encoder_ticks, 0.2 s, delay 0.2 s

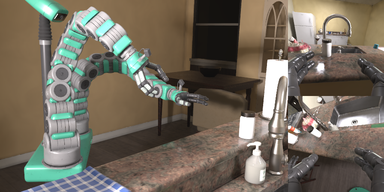R joints 67 -6 -12 26 63 25 57, 457 -473 230, 70 -11 -71, -53 -75 -40, 80, tips 0 -49 145, 12 48 146, -12 48 146. L joints -45 6 35 26 111 7 -95, 663 -236 109, 53 -84 -6, -85 -53 1, 94, tips 0 56 145, 12 -55 146, -12 -55 146. Camera 305 -1628 430, 8 98 -20, 100 -8 2
2813,1985,1917,2342,2765,2332,2700,80,0,-49,145,12,48,146,-12,48,146,1539,2120,2446,2346,3310,2124,964,94,0,56,145,12,-55,146,-12,-55,146

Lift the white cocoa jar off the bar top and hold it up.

2829,1990,1840,2306,2803,2346,2924,80,0,-49,145,12,48,146,-12,48,146,1477,2155,2340,2339,3773,2184,759,94,0,56,145,12,-55,146,-12,-55,146
